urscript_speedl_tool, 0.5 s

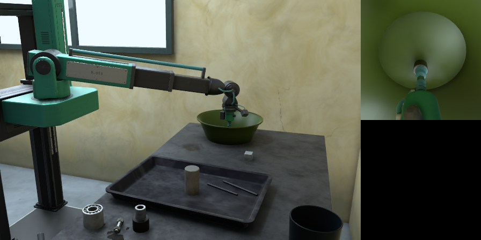R 216 482 1481, 0 100 0, -66 0 -75, 0. Camera 508, 0 28 96, 100 0 0

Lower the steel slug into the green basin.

speedl(in_tool([0.000, 0.000, 0.000, 0.00, 0.00, 0.00]), a=5)
rq_move(0)
